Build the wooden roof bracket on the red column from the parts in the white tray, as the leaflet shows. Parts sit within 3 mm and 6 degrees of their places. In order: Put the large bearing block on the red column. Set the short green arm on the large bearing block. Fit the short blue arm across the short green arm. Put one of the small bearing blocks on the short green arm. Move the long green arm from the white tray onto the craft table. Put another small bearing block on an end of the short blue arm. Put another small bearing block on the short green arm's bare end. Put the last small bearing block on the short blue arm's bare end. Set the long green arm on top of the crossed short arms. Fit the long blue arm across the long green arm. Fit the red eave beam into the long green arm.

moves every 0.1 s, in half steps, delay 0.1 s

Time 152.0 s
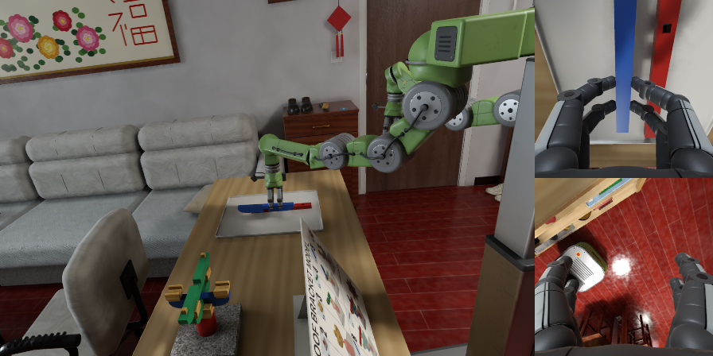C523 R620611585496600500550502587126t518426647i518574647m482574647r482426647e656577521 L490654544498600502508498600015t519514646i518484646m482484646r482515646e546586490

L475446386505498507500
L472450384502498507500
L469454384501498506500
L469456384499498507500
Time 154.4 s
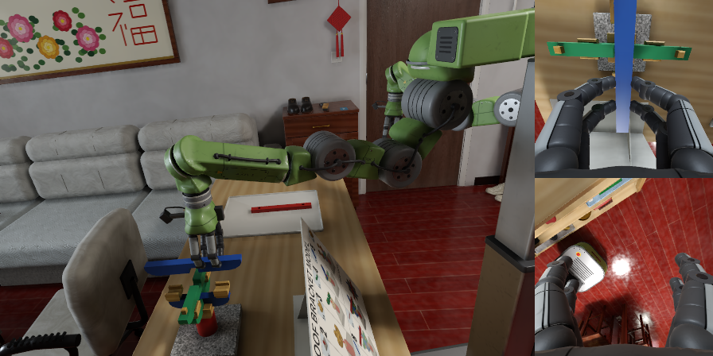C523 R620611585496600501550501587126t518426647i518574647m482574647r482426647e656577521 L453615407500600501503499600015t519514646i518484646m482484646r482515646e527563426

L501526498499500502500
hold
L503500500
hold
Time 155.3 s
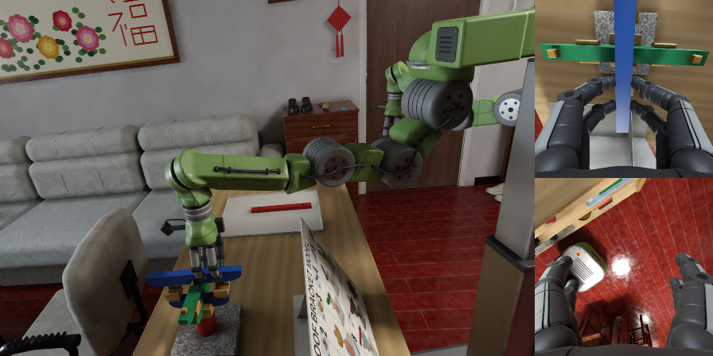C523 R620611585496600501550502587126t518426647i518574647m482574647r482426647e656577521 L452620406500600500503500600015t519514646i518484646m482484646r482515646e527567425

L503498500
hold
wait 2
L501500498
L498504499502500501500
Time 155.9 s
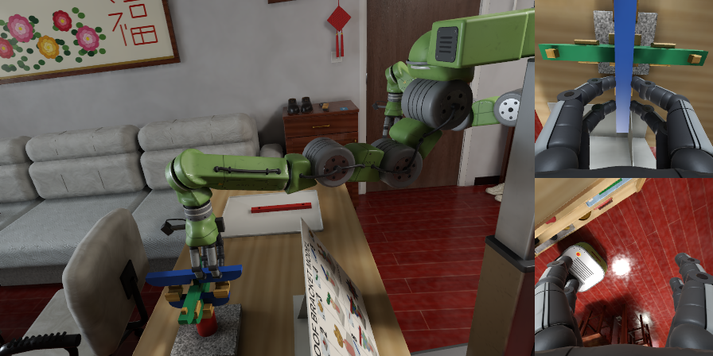C523 R620611585496600501550502587126t518426647i518574647m482574647r482426647e656577521 L452620406500600500503500600015t519514646i518484646m482484646r482515646e527567425

L500506500
L501508498
L503510500
L503510500
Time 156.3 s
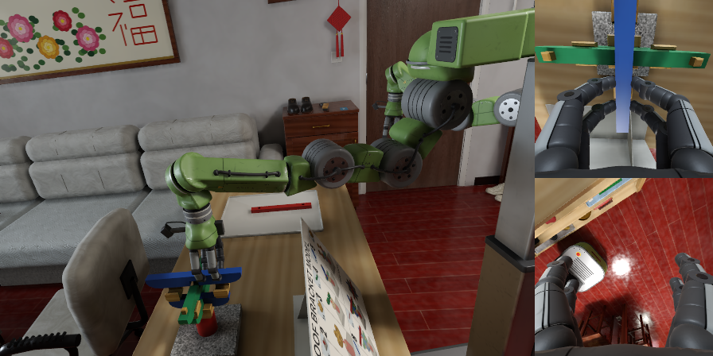C523 R620611585496600501550502587126t518426647i518574647m482574647r482426647e656577521 L452622406500600500503500600015t519514646i518484646m482484646r482515646e527568425

L504508498
L502508497
L502510497
L503510500
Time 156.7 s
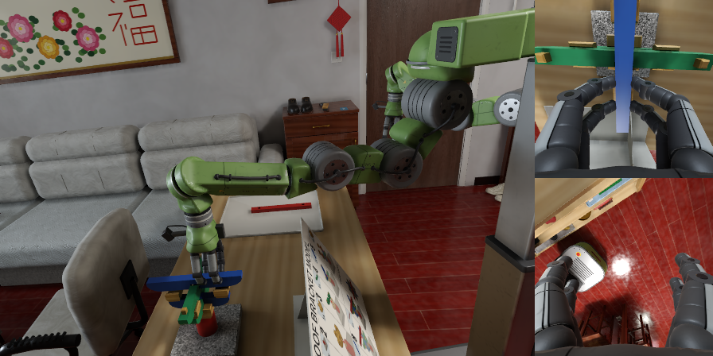C523 R620611585496600501550502587126t518426647i518574647m482574647r482426647e656577521 L452624406500600500503500600015t519514646i518484646m482484646r482515646e527569425

L503510500
L503508500
L504508498
L504508498
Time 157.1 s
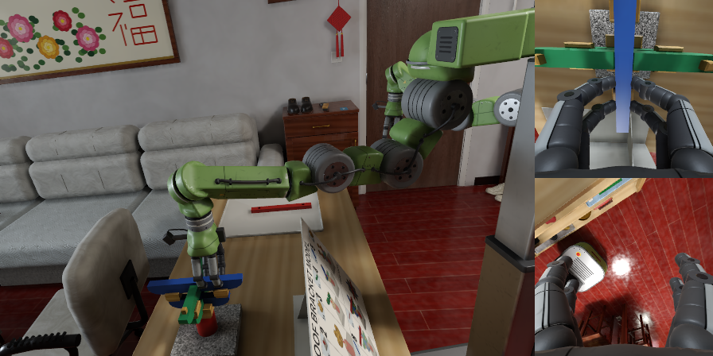C523 R620611585496600501550502587126t518426647i518574647m482574647r482426647e656577521 L452626407500600500503500600015t519514646i518484646m482484646r482515646e527571425

L504506498
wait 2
Lt500495498i500509497m500508497r500492497
Lt500500501i500501500m500501500r500499500
Lt500501500i500499500m500499500r500501500
Lt500501500i500498500m500498500r500501500
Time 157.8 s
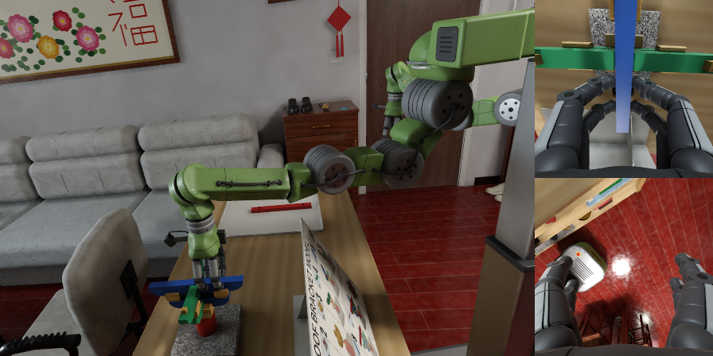C523 R620611585496600501550502587126t518426647i518574647m482574647r482426647e656577521 L452627407500600500503500600018t519516647i518483647m482483647r482516647e527572425

Lt500502499i500498500m500498500r500502500
Lt500502500i500498500m500498500r500503500
Lt500508500i500492500m500492500r500509500
Lt500509500r500509500
hold
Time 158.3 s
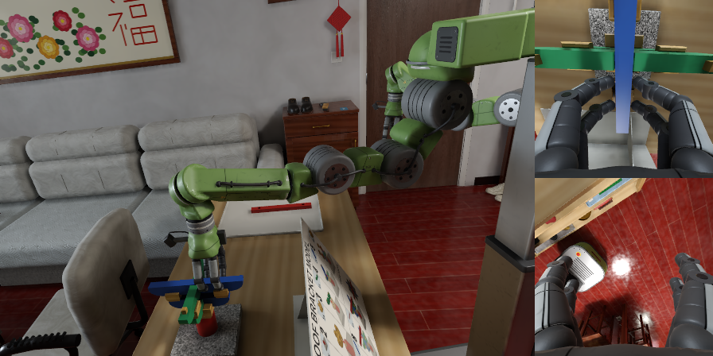C523 R620611585496600501550502587126t518426647i518574647m482574647r482426647e656577521 L452628407500600500503500600025t519520647i518479647m482479647r482520647e527572425

hold
hold
hold
L502488497
L502472497
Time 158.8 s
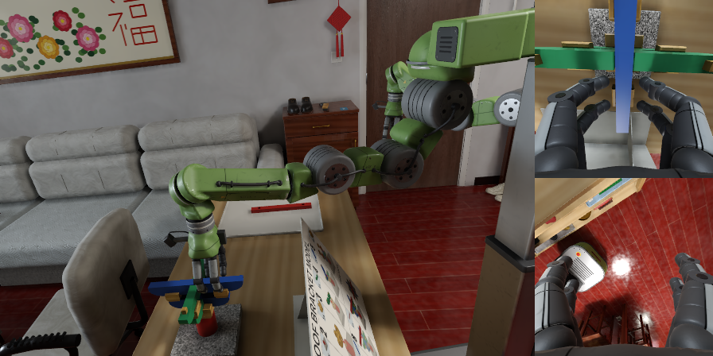C523 R620611585496600501550502587126t518426647i518574647m482574647r482426647e656577521 L452628407500600500503500600038t518527647i518473647m482473647r482527647e527572425

L503444502500500503500
L503412510499500507500
L501396534496500515500
L501402564496500525500
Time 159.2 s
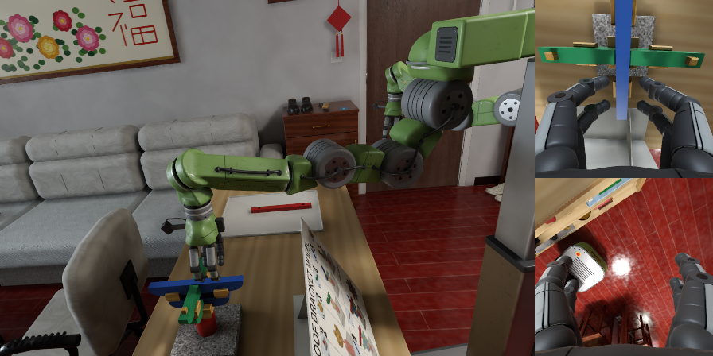C523 R620611585496600501550501587126t518426647i518574647m482574647r482426647e656577521 L452617407497600500502500600038t518527647i518473647m482473647r482527647e528567426

L501432592495500532500
L504468612497500536500
L505500621501502534500
L508522623505502532500
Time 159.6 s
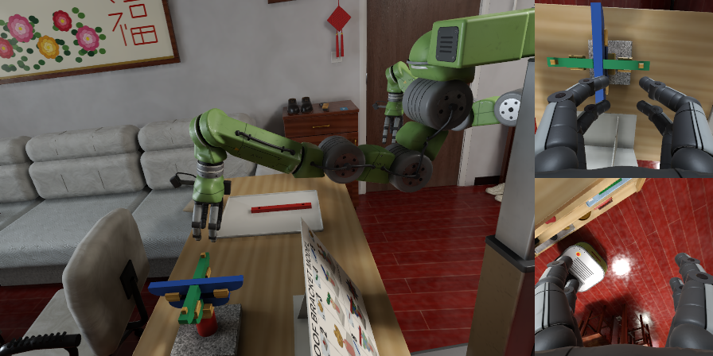C523 R620611585496600501550502587126t518426647i518574647m482574647r482426647e656577521 L451602425475597496502504600038t518527647i518473647m482473647r482527647e537572436

L512534618508502529500
L516542616510502526500
L521542616513502523500
L526544617515504520500
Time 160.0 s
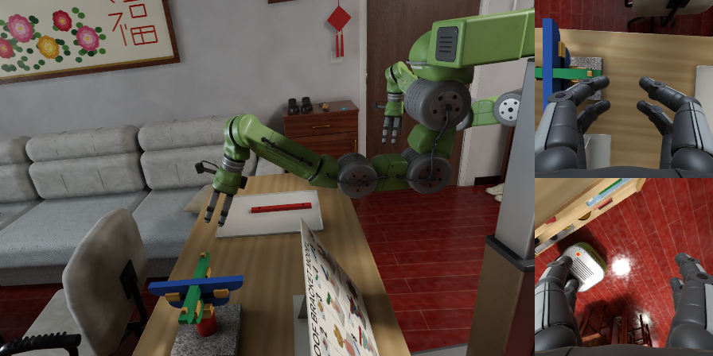C523 R620611585496600501550502587126t518426647i518574647m482574647r482426647e656577521 L452609454453588502503500600038t518527647i518473647m482473647r482527647e551592448

L530544615517504514500
L532544612517504508500
L535544611516506505500
L540544610517506501500
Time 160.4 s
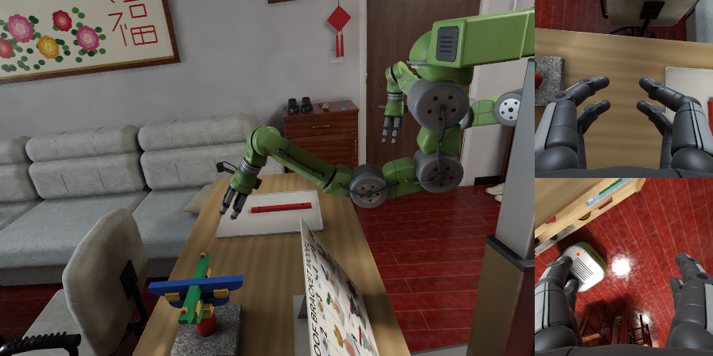C523 R620611585496600501550502587126t518426647i518574647m482574647r482426647e656577521 L457617476446584511505490599038t518527647i518473647m482473647r482527647e558599452

L546542607517506498500
L550540605515506494500
L554540606513506490500
L558540604510504485500
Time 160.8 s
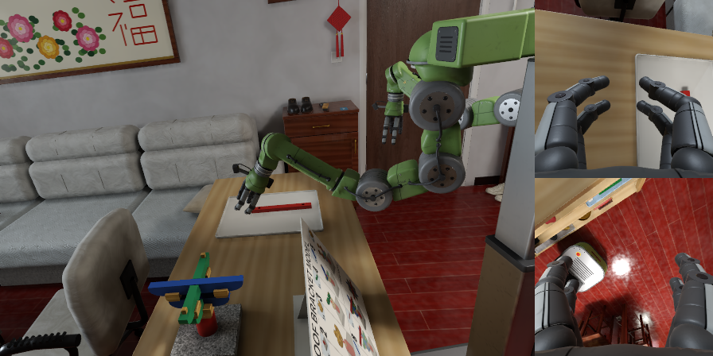C523 R620611585496600501550501587126t518426647i518574647m482574647r482426647e656577521 L466627500448582522509480597038t518527647i518473647m482473647r482527647e564605456

L561540601506504482500
L565540599503504480500
L570540596499504479500
L572538592494504478500
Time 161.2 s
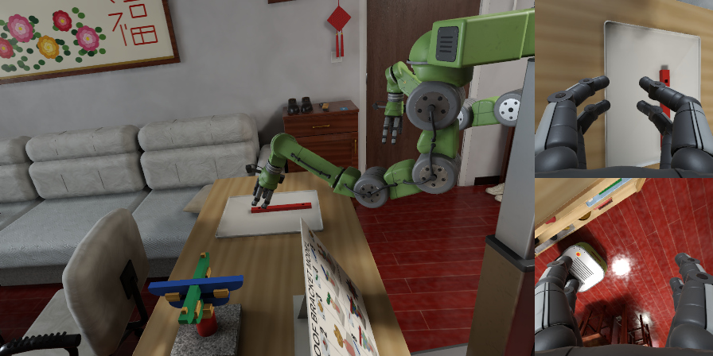C523 R620611585496600501550501587126t518426647i518574647m482574647r482426647e656577521 L478636522459587527508474596038t518527647i518473647m482473647r482527647e565605463

L575538592493502477500
L579538590489502476500
L582540587484502475500
L581540584480500477500
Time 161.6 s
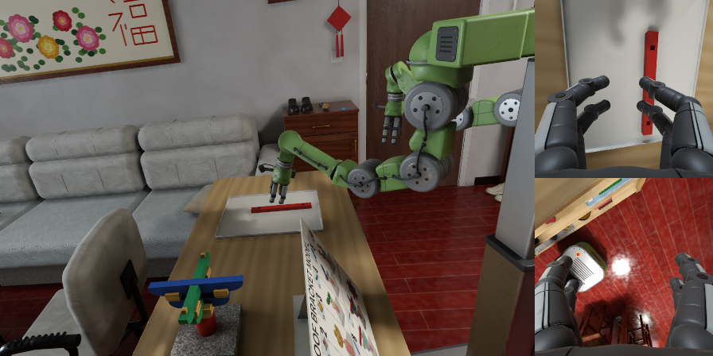C523 R620611585496600501550501587126t518426647i518574647m482574647r482426647e656577521 L494645542474594522506479598038t518527647i518473647m482473647r482527647e563602474

L578538576479500478500
L569536561479500481500
L552530544483502486500
L531522525487502490500
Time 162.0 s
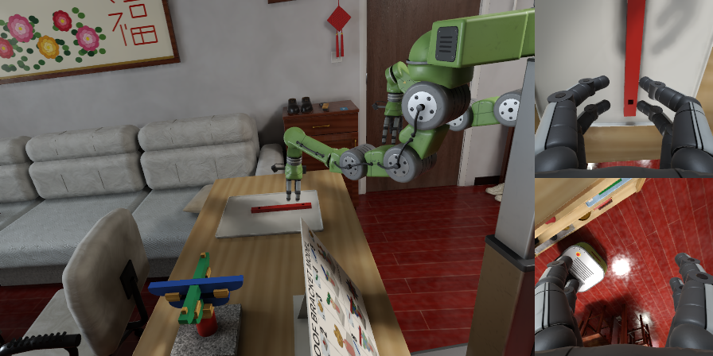C523 R620611585496600501550501587126t518426647i518574647m482574647r482426647e656577521 L510654558490599506504494600038t518527647i518473647m482473647r482527647e561595490

L515512510494500495500
L507504501
hold
hold
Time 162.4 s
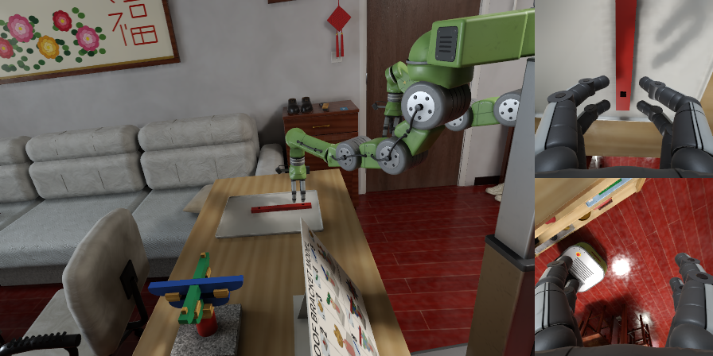C523 R620611585496600501550501587126t518426647i518574647m482574647r482426647e656577521 L514658561494600500504500600038t518527647i518473647m482473647r482527647e560591496

hold
hold
L501510498
L502524497500502497500
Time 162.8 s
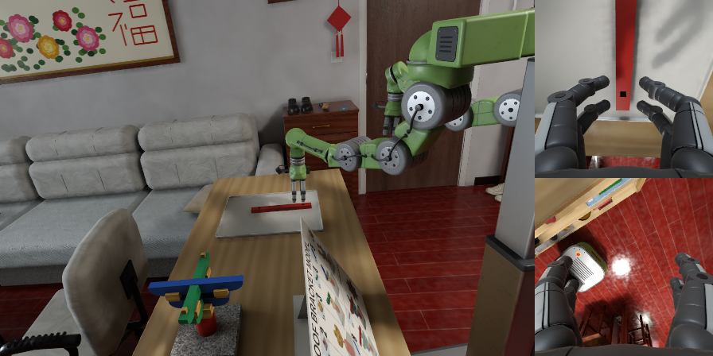C523 R620611585496600501550502587126t518426647i518574647m482574647r482426647e656577521 L514658561494600500504500600038t518527647i518473647m482473647r482527647e560591495

L502536497
L502538497500500500500
L502530497
L502518497
